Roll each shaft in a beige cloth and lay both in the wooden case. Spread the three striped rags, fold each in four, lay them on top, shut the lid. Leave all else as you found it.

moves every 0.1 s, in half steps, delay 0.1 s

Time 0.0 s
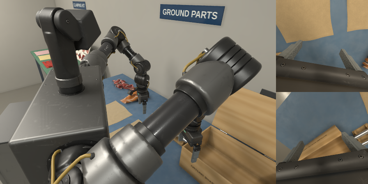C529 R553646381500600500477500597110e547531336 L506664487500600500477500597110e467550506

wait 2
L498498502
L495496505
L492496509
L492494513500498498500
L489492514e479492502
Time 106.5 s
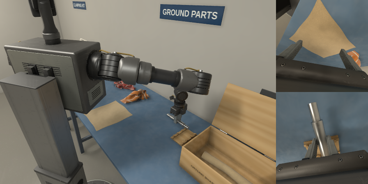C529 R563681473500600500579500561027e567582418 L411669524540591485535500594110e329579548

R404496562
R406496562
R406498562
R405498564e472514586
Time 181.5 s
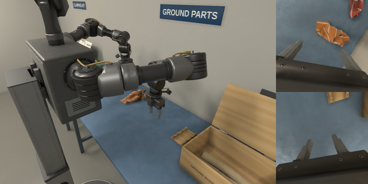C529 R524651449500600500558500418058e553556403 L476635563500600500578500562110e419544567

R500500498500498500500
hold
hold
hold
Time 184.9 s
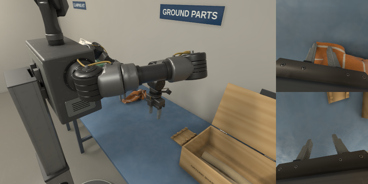C529 R524651449500600500559500419058e553556403 L465698567501600500580500560030e420585564

hold
hold
hold
L500504500500500502496
hold
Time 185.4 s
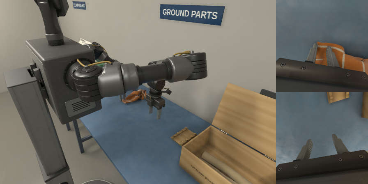C529 R524651449500600500559500419058e553556403 L465698567501600500580499560026e420585564

hold
hold
L498504500500500500496
hold
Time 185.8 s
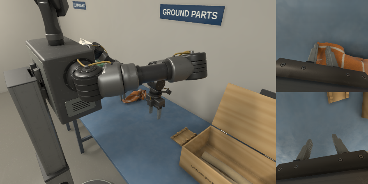C529 R524651449500600500559500419058e553556403 L465698567500600500580500560022e421585564

hold
hold
L498504500500500500496
hold
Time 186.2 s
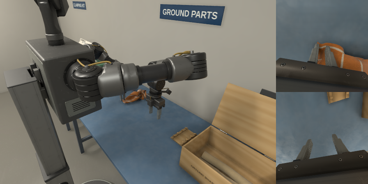C529 R524651449500600500559500419058e553556403 L465698567500600500580500560019e421585564

hold
hold
L498504500500500500496
hold
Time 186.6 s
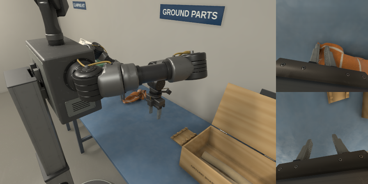C529 R524651449500600500559500419058e553556403 L465698567500600500580499560015e420585564

hold
hold
L500504500498500502497
hold
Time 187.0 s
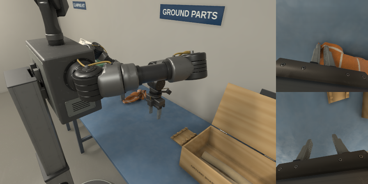C529 R524651449500600500559500419058e553556403 L465698567501600501580499560011e420585564

hold
L498504500500500500503
L498504500500500500497
hold
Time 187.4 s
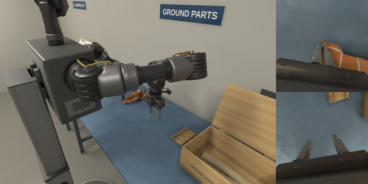C529 R524651449500600500559500419058e553556403 L465698567500600500580500561006e421585564

L498504500500500500497
L498504500500500500505
L498504500500500500495
hold
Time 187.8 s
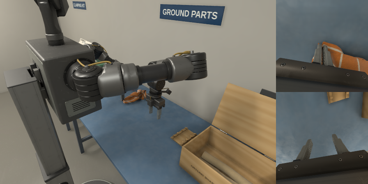C529 R524651449500600500559500419058e553556403 L465698567500600500580500560004e420585564

hold
hold
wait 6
L500488498
L500470498e501472508
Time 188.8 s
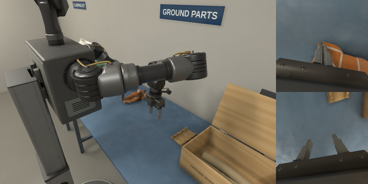C529 R524651449500600500559500419058e553556403 L465698567500600500580500560002e420585564

L502448498
L503436496
L503426494
L504426491
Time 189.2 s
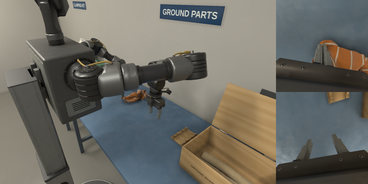C529 R524651449500600500559500419058e553556403 L466687567501600500580499560002e419578566

L504424487
L509420481
L512410476
L514402468e502434502
